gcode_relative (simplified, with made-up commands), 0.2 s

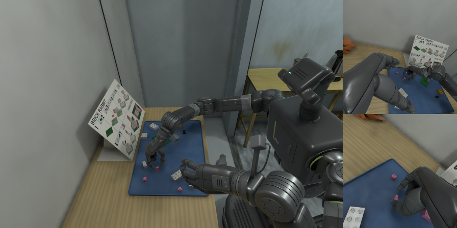R 663 -42 60, -6 24 -97, 97 26 1, 14, tips 15 27 124, 15 68 125, 6 43 74, -10 40 66, -21 39 60. L 500 167 336, 0 -84 -54, -100 -3 4, 96, tips 15 12 123, 21 -106 124, 4 -106 125, -13 -107 122, -28 -104 102. Camera 597 504 789, -3 -78 -62, -99 8 -6

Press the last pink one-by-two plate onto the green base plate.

T1 G91 G1 X0.9 Y-1.5 Z-1.4 A1.0 B0.4 C-4.3 S13.7
